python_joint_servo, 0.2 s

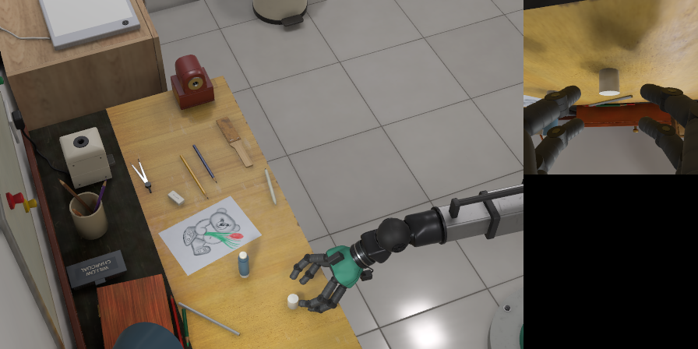R joints 52 85 85 0 -37 -90, 565 -671 53, 49 -63 -60, 79 61 0, 56, tips 18 -36 147, 18 36 147, -18 36 147, -18 -36 147. Torso joints 621. Camera 1468 -323 1644, -57 -28 -77, -41 91 -3
arm.servo_j([0.916, 0.085, 0.085, 0.000, -0.647, -1.567])
arm.gripper.move(0.056)
arm.move_thumb(0.018, -0.036, 0.147)
arm.move_index(0.018, 0.036, 0.147)
arm.move_middle(-0.018, 0.036, 0.147)
arm.move_ring(-0.018, -0.036, 0.147)
torso.move(0.621)

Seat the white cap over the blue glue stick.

arm.servo_j([0.917, 0.095, 0.095, 0.002, -0.681, -1.568])
arm.gripper.move(0.048)
arm.move_thumb(0.018, -0.031, 0.147)
arm.move_index(0.018, 0.031, 0.147)
arm.move_middle(-0.018, 0.031, 0.147)
arm.move_ring(-0.018, -0.031, 0.147)
